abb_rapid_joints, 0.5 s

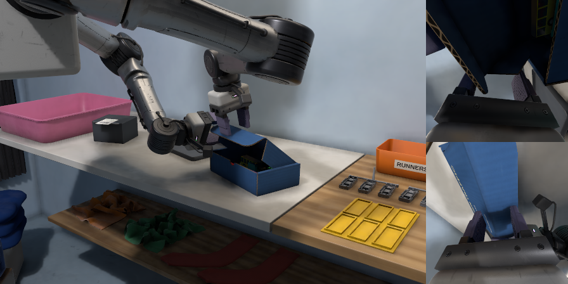R joints 71 13 -93 93 59 -82 -9, 504 24 150, 21 0 -98, -98 -2 -21, 49. L joints 62 28 -120 103 -36 -94 4, 516 121 122, 100 2 -2, -3 47 -88, 65. Torso joints 411. Base. Camera -91 -892 431, 48 83 -28, 86 -50 -1
T_ROB_R: MoveAbsJ [70.5,13.4,-92.9,93.1,58.6,-82.0,-8.6], vmax, fine, tool0;
T_ROB_R: g_MoveTo 49.4;
T_ROB_L: MoveAbsJ [62.0,27.7,-120.3,102.6,-36.3,-93.8,4.2], vmax, fine, tool0;
T_ROB_L: g_MoveTo 64.7;
Set_torso [411.1];
Set_base [0.0,0.0,0.0];

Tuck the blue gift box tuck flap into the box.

T_ROB_R: MoveAbsJ [69.4,13.3,-93.6,92.2,56.9,-80.5,-8.6], vmax, fine, tool0;
T_ROB_L: MoveAbsJ [65.4,35.9,-116.4,105.8,-28.7,-67.5,23.8], vmax, fine, tool0;
T_ROB_L: g_MoveTo 64.5;
